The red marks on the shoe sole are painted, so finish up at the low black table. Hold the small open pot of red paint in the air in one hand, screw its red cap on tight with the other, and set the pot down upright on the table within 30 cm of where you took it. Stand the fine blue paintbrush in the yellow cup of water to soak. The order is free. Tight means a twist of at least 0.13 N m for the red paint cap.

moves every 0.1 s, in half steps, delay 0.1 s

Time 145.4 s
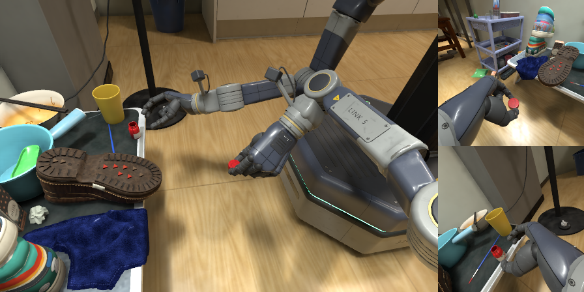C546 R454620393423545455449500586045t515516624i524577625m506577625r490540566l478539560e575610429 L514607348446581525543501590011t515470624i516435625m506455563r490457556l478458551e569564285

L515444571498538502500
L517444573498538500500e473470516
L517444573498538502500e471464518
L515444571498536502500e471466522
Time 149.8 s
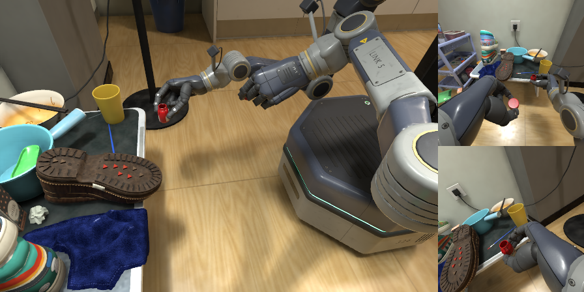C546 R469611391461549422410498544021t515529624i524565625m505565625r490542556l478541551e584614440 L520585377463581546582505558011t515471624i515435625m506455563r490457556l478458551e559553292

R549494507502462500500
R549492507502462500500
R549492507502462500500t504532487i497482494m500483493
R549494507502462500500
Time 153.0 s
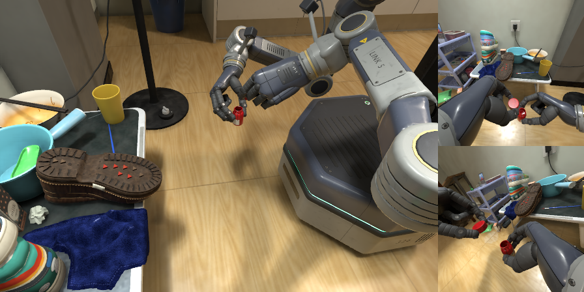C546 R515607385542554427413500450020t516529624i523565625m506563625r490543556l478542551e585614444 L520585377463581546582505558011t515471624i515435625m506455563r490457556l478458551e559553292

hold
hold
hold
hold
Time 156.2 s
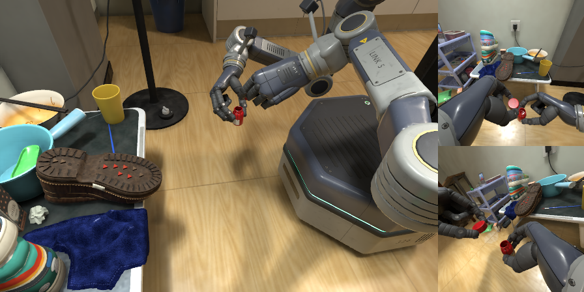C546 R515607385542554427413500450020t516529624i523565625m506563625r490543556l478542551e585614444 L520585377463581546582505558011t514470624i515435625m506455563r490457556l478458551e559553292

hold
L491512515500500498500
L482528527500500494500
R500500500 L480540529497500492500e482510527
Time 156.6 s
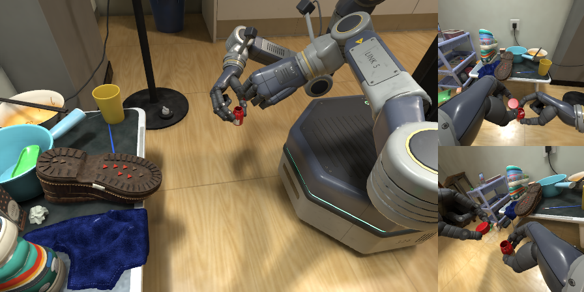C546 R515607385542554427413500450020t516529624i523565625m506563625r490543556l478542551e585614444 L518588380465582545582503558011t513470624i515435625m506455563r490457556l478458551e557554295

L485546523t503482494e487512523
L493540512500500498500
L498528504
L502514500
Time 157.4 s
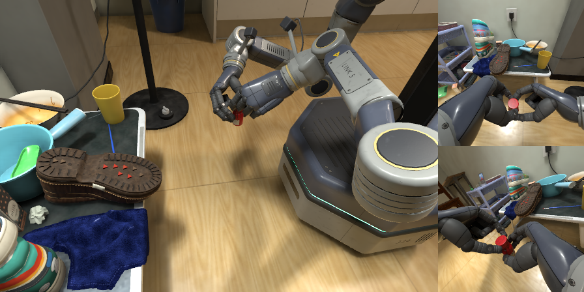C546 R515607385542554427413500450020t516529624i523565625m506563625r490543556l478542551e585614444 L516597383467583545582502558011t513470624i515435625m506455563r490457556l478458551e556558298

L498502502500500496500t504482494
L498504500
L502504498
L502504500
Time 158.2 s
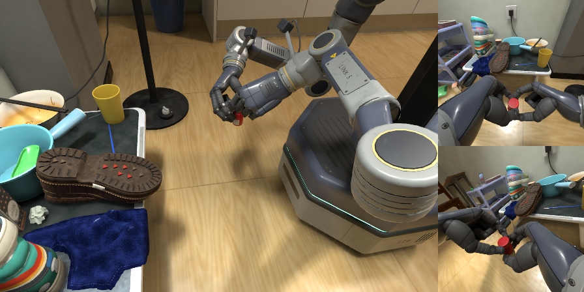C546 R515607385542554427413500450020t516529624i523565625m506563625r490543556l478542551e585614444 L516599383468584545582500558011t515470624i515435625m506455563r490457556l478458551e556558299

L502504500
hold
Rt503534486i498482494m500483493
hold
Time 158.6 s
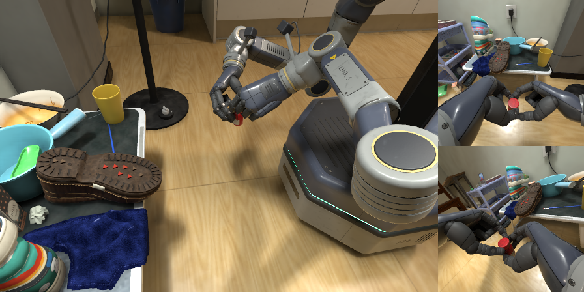C546 R515607385542554427413500450020t516529624i524565625m506563625r490543556l478542551e585614444 L516600383468584545582500558011t515470624i515435625m506455563r490457556l478458551e556559299

hold
hold
hold
L498498498502516500500
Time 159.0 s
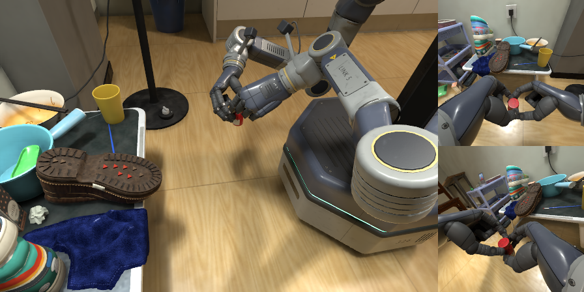C546 R515607385542554427413500450020t515529624i525564626m507564626r490543556l478542551e585614444 L516600383468584545582500557011t515470624i515435625m506455563r490457556l478458551e556559299

L498500496502530498500e529484452
Rt505533486m498482491 L498500496502536498500
L498500498502536500500e533476452
L498500498502536500500
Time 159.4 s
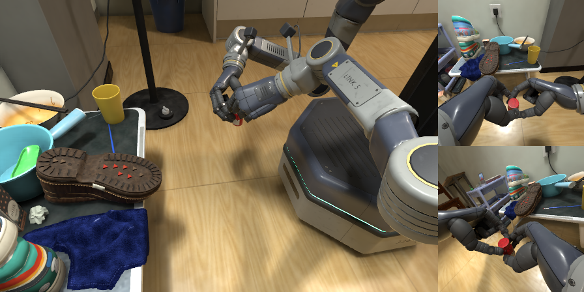C546 R515607385541554427413500450020t515529624i524564626m505563625r490543556l478542551e585614444 L516600383481583552593499536011t515471624i515435625m506455563r490457556l478458551e562555289

L498498498502536498500
L498500498502536498500
L496500500504536498500t501482495e520462473
L496500500504536498500
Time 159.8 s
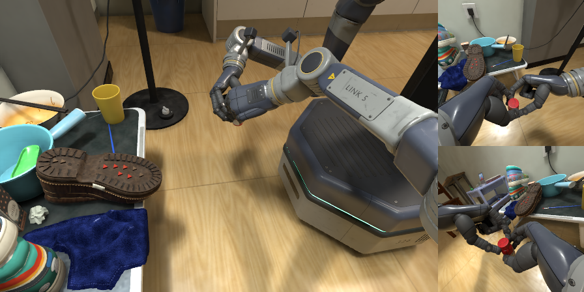C546 R515607385541554427413500450020t516529624i524564626m504563625r490543556l478542551e585614444 L516600383497583556600497509011t515471624i515435625m506455563r490457556l478458551e568548282

L498500500502536500500
L500500502502538498500
Rm501484493 L498500500502536498500
L496498500502534500500
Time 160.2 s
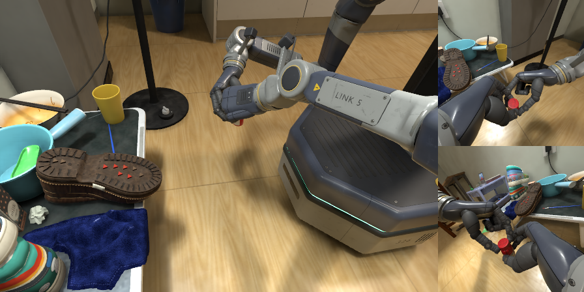C546 R515607385542554427413500450020t516529624i524564626m504562625r490543556l478542551e585614444 L516600382514582556598496482011t514471624i515435625m506455563r490457556l478458551e568535281

L494500500502534500500e498502500
Re496498506 L494500502502534498500
L498500502504536498500
L500500504502538500500
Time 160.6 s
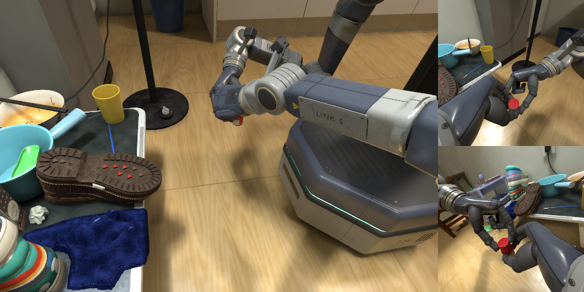C546 R515607385541554427413500451020t517529624i524565626m505562625r490543556l478542551e585614445 L515600382528581552591495458011t515471624i515436625m506455563r490457556l478458551e568542281

L500498504502538500500
L498500504502538498500e483548523
L498500502502536498500
L500500502502524500500
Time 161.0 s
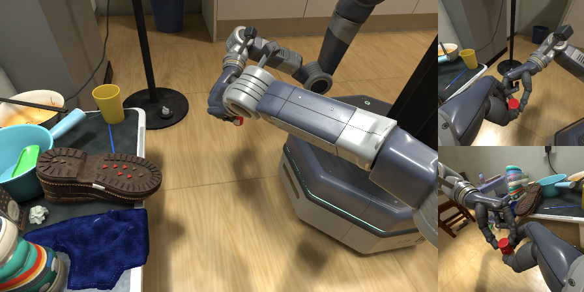C546 R515607385541554427413500450020t517529624i524564626m506562625r490543556l478542551e585614445 L515600383542580544576495435011t515471624i515436625m506455563r490457556l478458551e565553285

hold
hold
hold
hold
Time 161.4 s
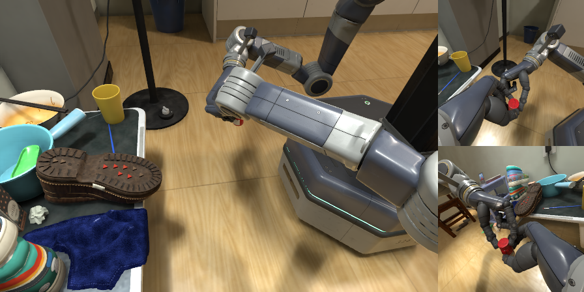C546 R515607385541554427413500450020t517529624i524564626m506562625r490543556l478542551e585614445 L515600383544579542573496432011t515471624i515436625m506455563r490457556l478458551e564554286

hold
hold
Rt502534486i497481493
hold
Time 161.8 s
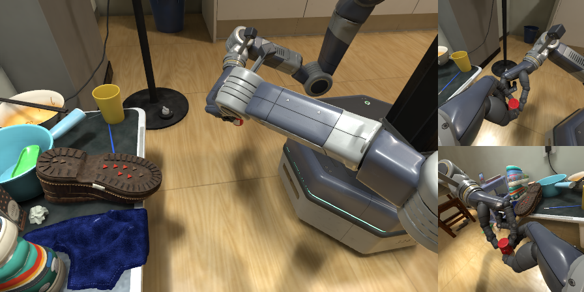C546 R515607385541554427413500450020t517529624i524564626m506562625r490543556l478542551e585614445 L515600383544579542573496432011t515471624i515436625m506455563r490457556l478458551e564554286

hold
L502500500t500489497i501510497
Lt500499500i500501500
Lt500501500i500499500
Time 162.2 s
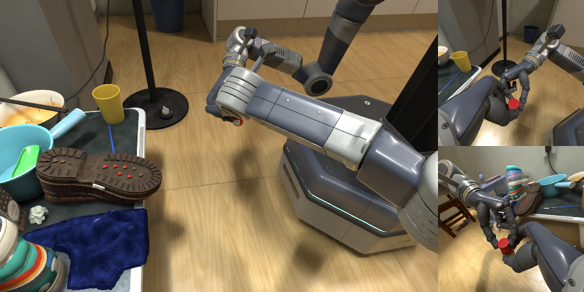C546 R515607385541554427413500450020t516529624i525564626m506562625r490543556l478542551e585614445 L515600383544579543573496432012t515472624i515435625m506455563r490457556l478458551e565554286

Lt500503500i500498500
Lt500504500i500497500
Lt500504500i500496500
Li500496500
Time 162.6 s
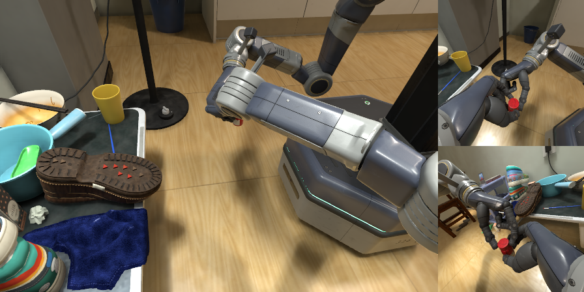C546 R515607385541554427413500450020t516529624i525564626m506563625r490543556l478542551e585614445 L515600383544579542573496432017t515476625i515432625m506455563r490457556l478458551e565554286

hold
Li500497500
Li500497500
L502498502494498502500
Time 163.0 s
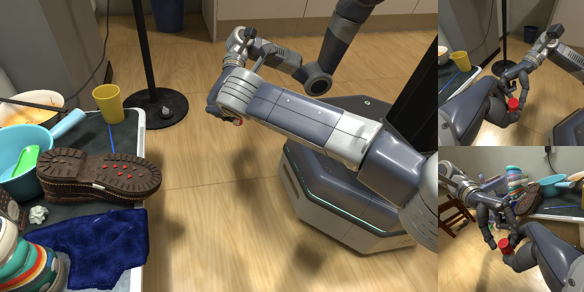C546 R515607385541554427413500450020t516529624i525564626m506563625r490543556l478542551e585614445 L515600383544579542573496432019t515477625i515431625m506455563r490457556l478458551e565554286

L502496504483492509500i500497500
L504494504473488516500e486420501
L504494504471486518500
L504496504473486518500
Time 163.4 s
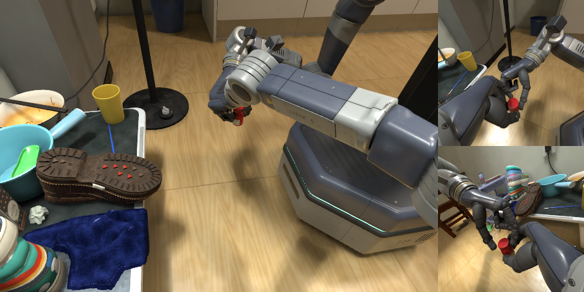C546 R515607385542554427413500450020t516529624i525564626m506563625r490543556l478542551e585614445 L516600383533589531579492439020t515477625i516429625m506455563r490457556l478458551e562540286

L504496504473486518500i499498501
L504496504471486518500
L504496506471486518500
L504496506473486518500i499500500
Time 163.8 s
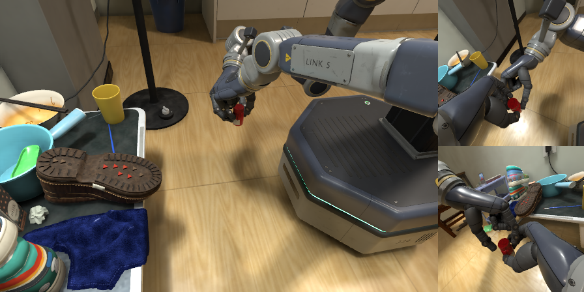C546 R515607385542554427413500450020t516529624i525564626m506563625r490543556l478542551e585614445 L516600383518597514586492449021t515477625i515428625m506455563r490457556l478458551e559521295

Rt504534485i496480492 L504498504473486518500e481458547
L504498504477488516500e482484535
L502496502i500501500
L500498500
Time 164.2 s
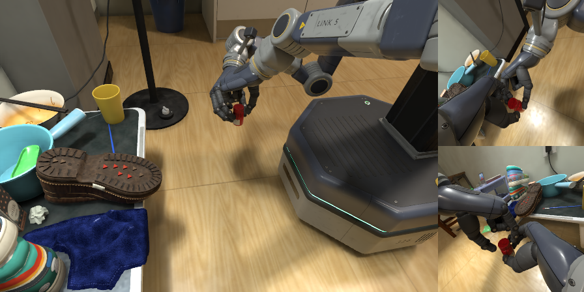C546 R515607385542554427413500450020t516529624i524564626m506562625r490543556l478542551e585614445 L516599383507600500590494457021t515477625i514429625m506455563r490457556l478458551e556515302

hold
hold
Lt500492500i501508500m500501512r500503510l501503509
Lt500497500i501504500
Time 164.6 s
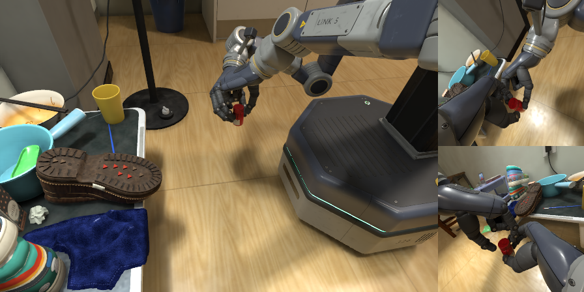C546 R515607385542554427413500450020t516529624i524564626m506562625r490543556l478542551e585614445 L516599383507600500590494457018t515476625i515431626m506456565r490458558l478459552e556515302

L502498500500500502500t500491498i501508498m500501508r500502507l501502506
Lt501487496i502513496m500500498r500499499l500499499
L500500500500512500500t501490497i501510497m500500497r500500497l501500497
L502500502502538498500i501510498m500500497r500500497l501500497
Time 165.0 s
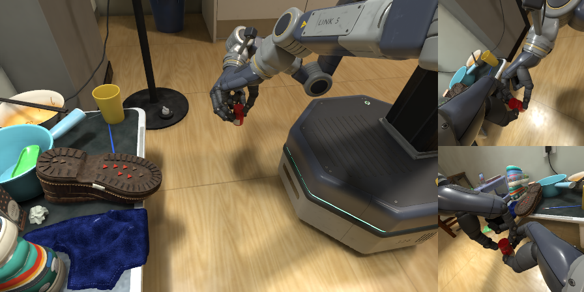C546 R515607385541554427413500450020t516529624i524564626m506562625r490543556l478542551e585614445 L516599383507600500588494454011t515471624i515434625m506457571r490459563l479460557e556515301

L502498502504558498500t501491498i502511497m500500497r500500497l501499498
L500498500504564500500m500500497l500500498
L500498502504564500500i502512497m500500497r500500497l500500498e502580466
Rt504534486i497481493m500485494 L500498502504566500500e500614470
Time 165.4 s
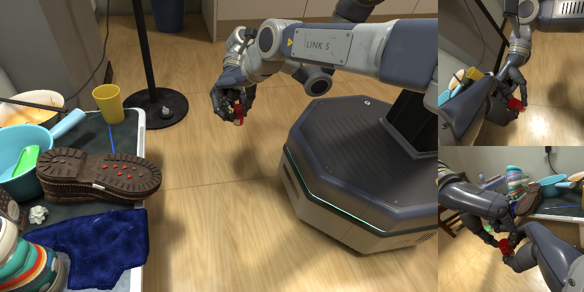C546 R515607385541554427413499450020t516528624i524564625m506562625r490543556l478542551e585614445 L516599383507600499560495420011t515471624i516434625m506456568r490460560l479460554e558526294

L502500500504576500500i501511497m500500497r500499497l500499498
L502500500504584500500
L502498500504586500500
L502500500504586500500m500499498r500499499l500499499
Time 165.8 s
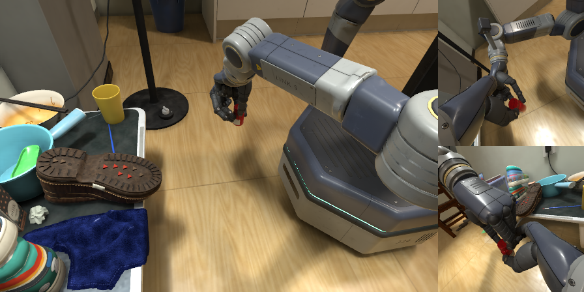C546 R515607385541554427413500450020t516528624i525564625m506562625r490543556l478542551e585614445 L516599383507600498505498400011t515471624i515434625m507456565r490459557l479460552e555546296

L502500502506588500500e464520564
L502500502504588498500
L502500500504586498500t500490497m500499499r499499499l500499499
L502500500504578500500t500488497i502512497e467486580
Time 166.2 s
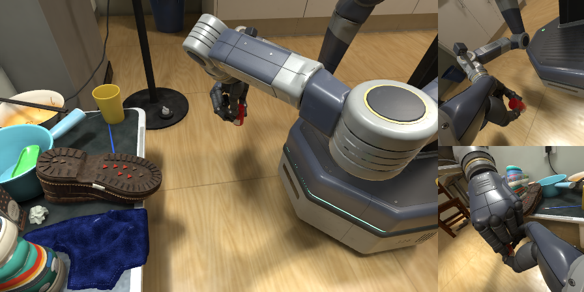C546 R515607385541555427413500450020t516528624i525564625m506562625r490543556l478542551e585614445 L516600384507600498444502417012t515471624i515435625m507455563r490458557l478458551e547549311

L502498500502546500500t500486496i502514496
L500498500500516500500t501484495i503516495
Lt500483495i503517495
Lt500482494i503518494
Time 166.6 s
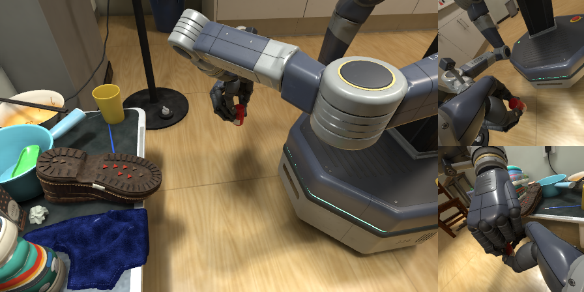C546 R515607385541554427413500450020t517528624i525564626m506562625r490543556l478542551e585614445 L516600384507600498428503431011t516471624i515435625m507455563r490457556l478458551e545547318

Lt500487496i502512496
Lt500496499i501504499
Lt500501500i500499500
L502498500t500502500i500498500
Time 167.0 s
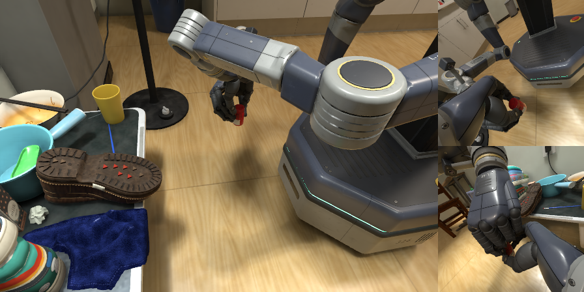C546 R515607385541554427413500450020t517528624i525564626m506562625r490543556l478542551e585614445 L516600384507600497428503431013t516472624i515434625m507455563r490457556l478458551e545547318

Rt504535485 Lt500503500i500497500
Lt500503500i500497500
Lt500503500i500498500
hold
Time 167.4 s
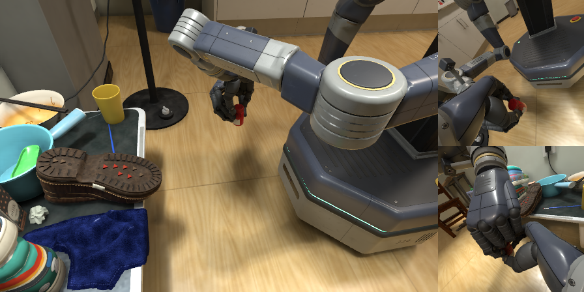C546 R515607385541554427413500450020t517528624i525564626m506562625r490543556l478542551e585614445 L516599384507600497428503431018t516475624i515431625m507455563r490457556l478458551e545547318

L500500500498490502500t499502500
L500500498496454502500
L502500498496416502500m500500501r500500501l500500501e532500414
L502498498496398504500i500499500m500501505r500500503l501502503
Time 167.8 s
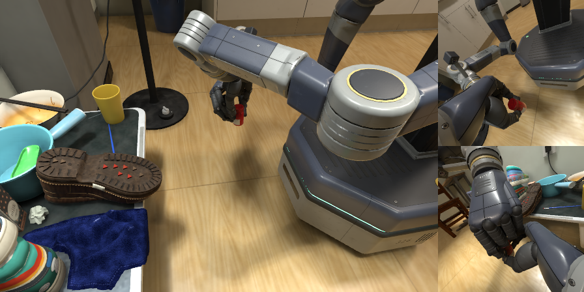C546 R515607385542554427413500450020t517528624i525564626m506562625r490543556l478542551e585614445 L516600383506600497454500411019t516477624i515430625m507455563r490457556l478458551e549547308

L502498500494398504500m500502507r500501503l501502506e543480417
L500498500496402502500m500502508r500502507l500501503e536462438
L502498500496408502500i500499500m500500506l501502503e529428456
L502498500498420504500t499501500m500500504r500500504l501502503
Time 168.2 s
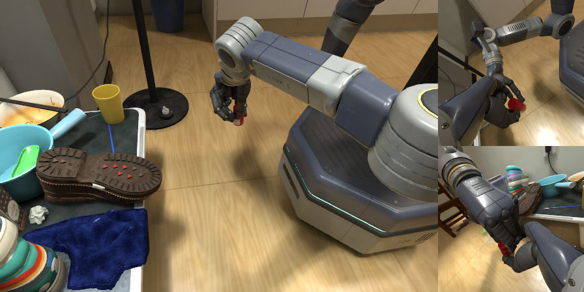C546 R515607385542554427413500450020t517528624i525564626m506562625r490543556l478542551e585614445 L516600383507600497525495403019t516477624i515429625m507457571r490460563l478460556e556538294

L502498500498430504500r500500502e510416501
L502498500498436502500m500500502r500500502
L502498502498438500500l500499501
L502500502496438500500e492460529
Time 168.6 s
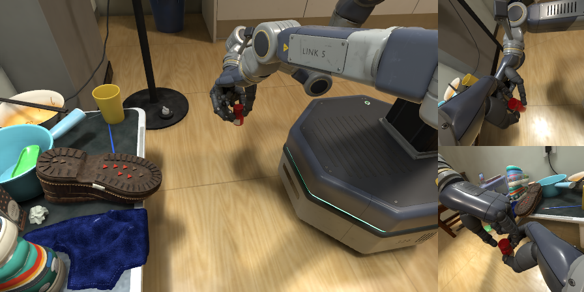C546 R515607385542554427413500450020t517528624i525564626m506562625r490543556l478542551e585614445 L516600383506600498568494427020t515478624i515429625m507457574r490460565l479462559e558520296

L502500500496436502500l500499501e485504519
L500498500498444502500e483532511
L500498502500468502500
L500498500
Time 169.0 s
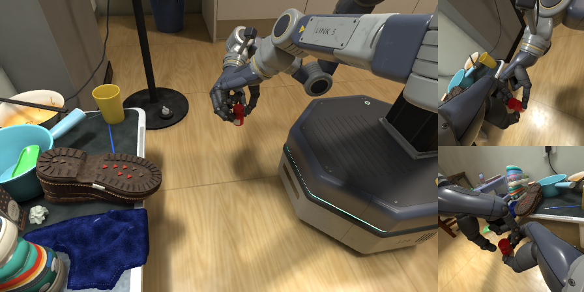C546 R515607385542554427413500450020t517528624i525564626m506562625r490543556l478542551e585614445 L516600384506600499590494456020t515478624i515429625m507457574r490460566l478461559e555523299

L500498500498498500500
hold
hold
Lt500495500i500505500
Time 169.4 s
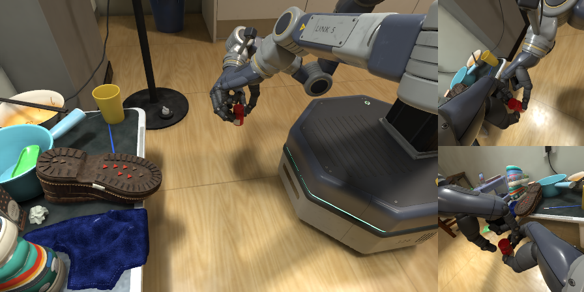C546 R515607385542554427413500450020t517528624i525564626m506562625r490543556l478542551e585614445 L516600384506600498590494457020t515478624i515429625m507457574r490460566l478461559e555523300

Lt500489500i500511500
Li500511500
Lt500499500i500501500
Lt501493498i502508497m500500498r500500498l501500498
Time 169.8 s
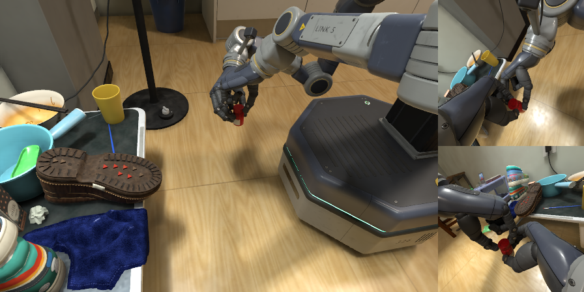C546 R515607385542554427413500450020t517528624i525564626m506562625r490543556l478542551e585614445 L516599384506600498590494457012t515472625i515434626m507457574r490460566l478461559e555523300

Lt502485495i503515494m500500497r500500497
L502500500502508500500t502483494i503517494l501500497
L502500500502534498500t501481494i502519494m500500497r500500497e511500483
L502500500504558498500m500500497r500500497l501500498
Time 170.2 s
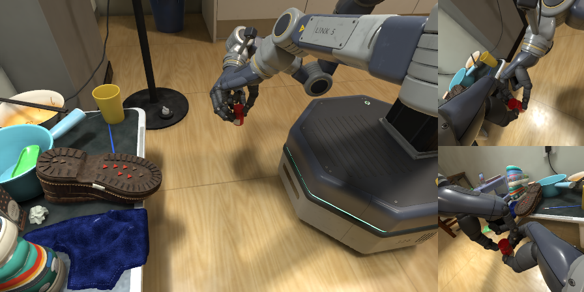C546 R515607385542554427413500450020t517528624i525564626m506562625r490543556l478542551e585614445 L516600384506600498585494447010t515471624i515435625m507456571r490460563l479461557e556523298

L500498500506566498500i503519494m500500497l500500498
L500498500506566498500m500500497r500500497l500500498
L500498500504568498500e503580480
L500498500504574498500m500500497r500499497l500499498e496606496
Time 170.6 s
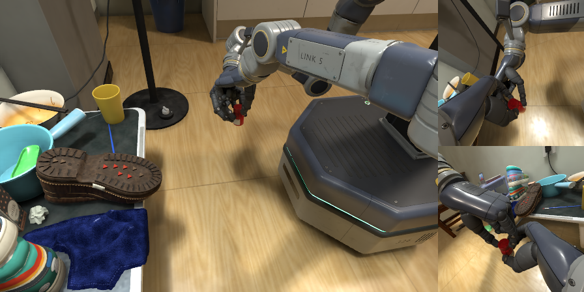C546 R515607385541554427413500450020t517528624i525564626m506562625r490543556l478542551e585614445 L516600384507600498550495413010t515471624i516435625m507456567r490460560l479460554e557534292

L502500500504580498500
L502500500506584498500m500500497r500499498l500499498
L502500502506588498500
L502500502504588498500e462514567
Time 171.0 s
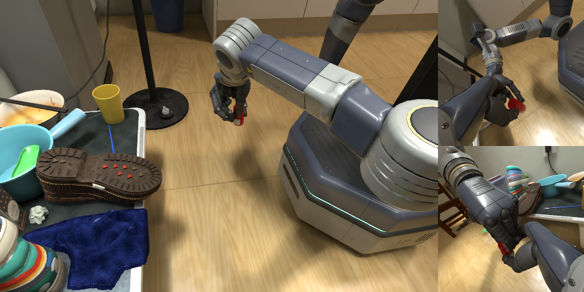C546 R515607385541554427413500450020t517528624i525564626m506562625r490543556l478542551e585614445 L516600384508600498490498400010t515471624i516435625m507456564r490459557l478459552e553550299

L502500500504586498500t502482495m500499498r500499499l500499499
L500498500504586496500
L500498500504580496500e466484588
L502498500502550498500r499499499
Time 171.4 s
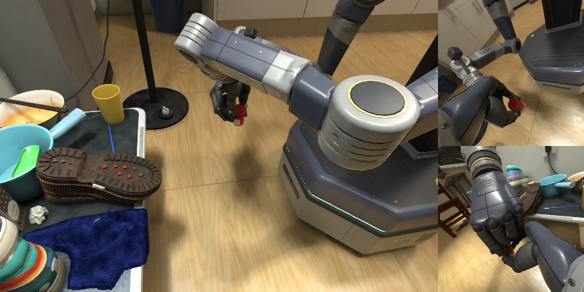C546 R515607385541554427413500450020t517528624i525564626m506562625r490543556l478542551e585614445 L516600384509600496434503425011t516472624i516436625m507455562r490458556l478458551e546549316

L502498500500518500500
hold
hold
Lt500490498i501509498
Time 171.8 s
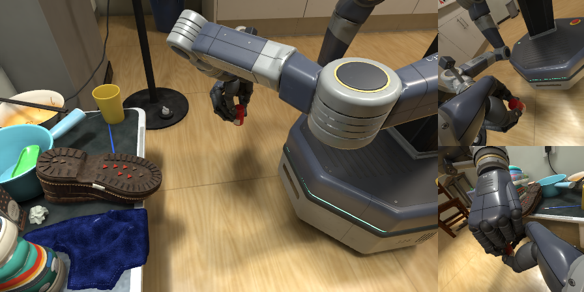C546 R515607385541554427413500451020t517528624i525564626m506562625r490543556l478542551e585614445 L516600384509600496428503431011t516472624i516436625m507455562r489457556l478458551e545548319

Lt499500500i500501500
Lt500501500i500499500
Lt500503500i500497500
Lt500503500i501496500
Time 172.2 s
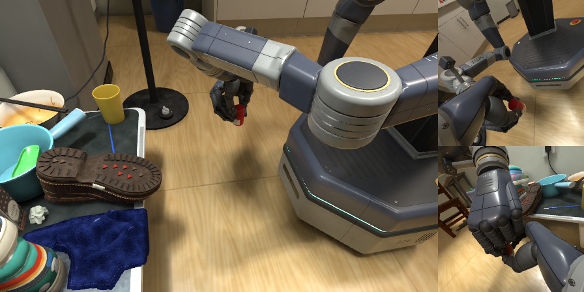C546 R515607385541554427413500450020t517528624i525564626m506562625r490543556l478542551e585614445 L516600384509600495428503431015t517474625i515434625m507455562r489457556l478458551e545548319

Lt499504500
Li500498500
hold
hold
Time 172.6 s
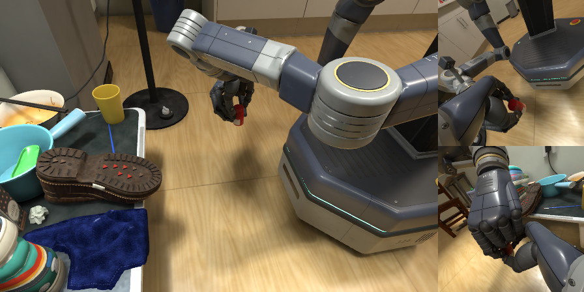C546 R515607385542554427413500450020t517528624i525564626m506562625r490543556l478542551e585614445 L516600384509600495428503431020t516478625i516431625m507455562r489457556l478458551e545548319

hold
L500500500498478502500
L500500500494436504500e524498430
L502498498494408506500m500500502r500501501l500501501
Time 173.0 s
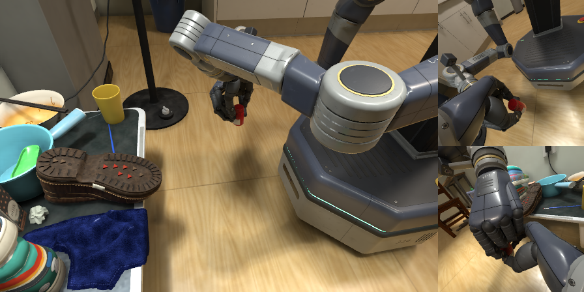C546 R515607385542554427413500450020t517528624i525564626m506562625r490543556l478542551e585614445 L516600384508600495445500417020t516478625i516431625m507455562r489457556l478458551e547548312

L502498498494398506500e544490405
L500498500494400506500
L502498502494406506500i500499500r500500501e532448442
L502498502496412504500i500499500m500501504r500500502l501500502e522422467
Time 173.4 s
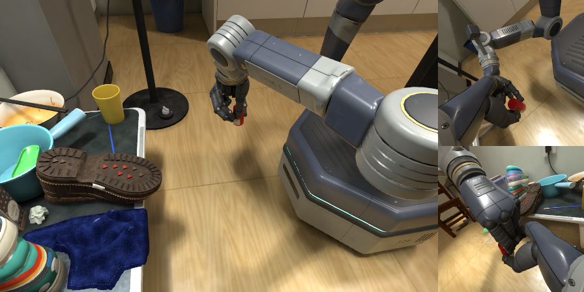C546 R515607385542554427413500450020t517528624i525564626m506562625r490543556l478542551e585614445 L516600384507600495515494401020t516478625i515430625m507455564r490459557l478459552e555542296

L502498500496422504500i500499500m500501507r500501506l501501503
L502498500496430504500t499500500m499501507
L502498500496432504500m499500505r500500503l501502503
L502498500496432502500m500500503r500500502l501502503e494446528
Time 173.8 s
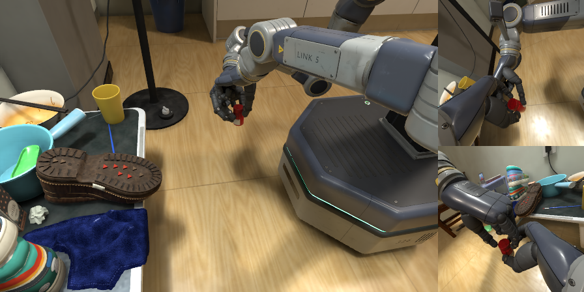C546 R515607385542554427413500450020t517528624i525564626m506562625r490543556l478542551e585614445 L516600384506600496564493424020t515478625i516429625m506457572r490459562l478461555e557524296

L502500500496434502500i500499500m500500502r500500502l501501503e486492525
L500498502496438504500r500500502e479532519
L498496502498460504500m500500501r500500502
L498498500500484502500l500500501
